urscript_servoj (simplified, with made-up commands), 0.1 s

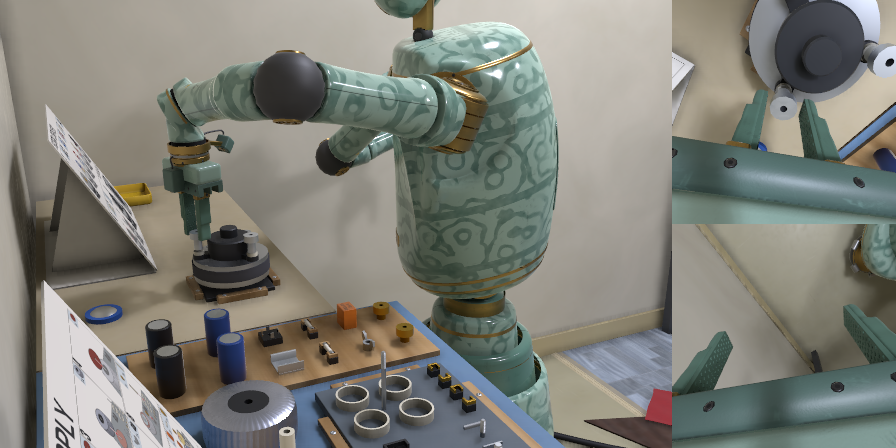R joints 57 22 123 126 83 131 -22, 34 -523 752, -2 -1 -100, 0 100 -1, 110. L joints 124 43 -114 103 131 -93 126, 515 216 929, 0 0 -100, -67 74 0, 33. Torso joints 237. Base. Camera 269 1375 1328, 1 -95 -32, -100 0 -3
right: servoj([0.9998, 0.3778, 2.1434, 2.2015, 1.4542, 2.2798, -0.3856])
right: rq_move(0)
left: servoj([2.1605, 0.7447, -1.9974, 1.8019, 2.2840, -1.6145, 2.1941])
left: rq_move(179)
set_torso([0.237])
set_base([0.000, 0.000, 0.0000])

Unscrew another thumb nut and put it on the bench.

left: servoj([2.0839, 0.7660, -1.8956, 1.7993, 2.2693, -1.6951, 1.7305])
set_base([0.000, 0.000, -0.0004])
